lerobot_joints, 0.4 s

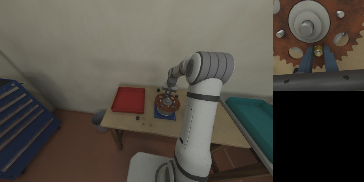R joints 0 29 99 0 52 -169, 604 2 145, 1 0 -100, 19 98 0, 20. Torso joints 465. Base. Head 10 42. Camera 6 165 703, 73 13 -67, 18 -98 0
{"j1.pos": -0.1, "j2.pos": 29.1, "j3.pos": 99.0, "j4.pos": 0.1, "j5.pos": 51.6, "j6.pos": -169.1, "grip.pos": 18, "t1.pos": 464.8, "forward.pos": 0.0, "left.pos": 0.0, "turn_left.pos": 0.0, "pan.pos": 10.1, "tilt.pos": 42.0}

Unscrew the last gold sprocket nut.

{"j1.pos": -0.2, "j2.pos": 29.1, "j3.pos": 99.1, "j4.pos": 0.0, "j5.pos": 51.4, "j6.pos": -155.2, "grip.pos": 22, "t1.pos": 464.8, "forward.pos": 0.0, "left.pos": 0.0, "turn_left.pos": 0.0, "pan.pos": 10.0, "tilt.pos": 42.0}
